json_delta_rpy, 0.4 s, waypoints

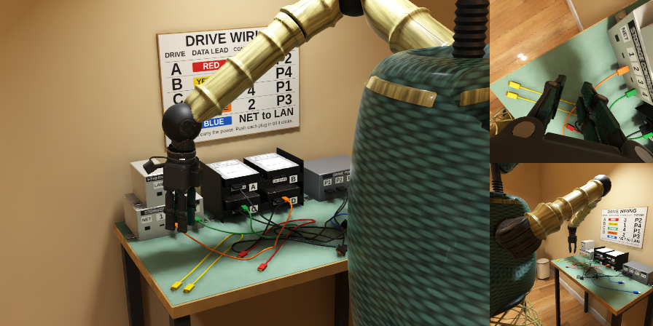R 654 185 93, 7 6 -100, 64 -77 0, 30. Base. Camera -493 692 619, 82 -49 -30, -52 -85 -3

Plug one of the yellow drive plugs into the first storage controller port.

{"arm": {"position": {"x": -44.7, "y": 23.4, "z": -1.5}, "rotation": {"roll": -1.8, "pitch": 2.6, "yaw": 36.3}, "grip": 0.31}}
